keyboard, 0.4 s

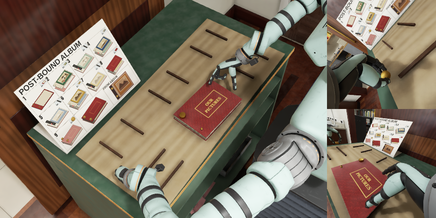R 148 1141 885, -18 82 -54, -95 0 30, 57, tips 13 -8 104, 12 86 104, 6 36 62. L -196 1180 522, -2 100 2, 80 3 -61, 17, tips 13 -23 104, 20 -53 105, 5 -52 105. Base. Camera 1226, -5 82 57, 100 6 0

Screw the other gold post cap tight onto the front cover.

R> f2 x1 L> d39 r30 w28 e1 x15 thumb 1 -3 -2 index -1 2 -1 middle 0 2 0
